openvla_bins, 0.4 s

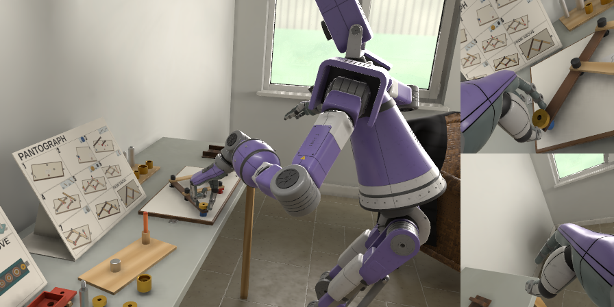R 252 -164 1938, -83 48 28, 15 -29 94, 19, tips 15 23 124, 15 71 126, 7 44 74, -10 40 66. L -82 153 1325, -4 95 31, 100 4 0, 13, tips 2 -27 124, 28 -65 125, 7 -44 70, -10 -41 62. Base. Camera 1422, 4 -95 -30

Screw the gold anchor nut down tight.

128 128 128 128 128 128 50 128 128 128 128 128 128 128 128 128 128 128 128 128 128 128 128 128 128 2 135 120 127 123 136 127 128 128 128 128 128 128 128 128 128
